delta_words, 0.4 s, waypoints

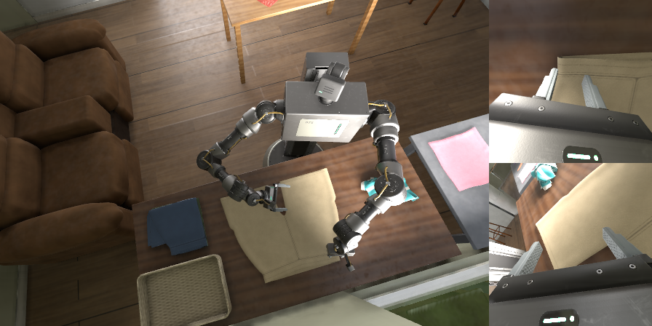R 132 1266 279, 86 50 7, -13 37 -92, 110. L 357 1289 1, 6 97 -23, -100 6 0, 45. Base. Camera 1367, -6 93 35, 100 7 0

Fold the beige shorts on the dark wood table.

R right 135 up 36 away 34 tipnear 20 ccw 29 tipright 1 L right 0 B500500499
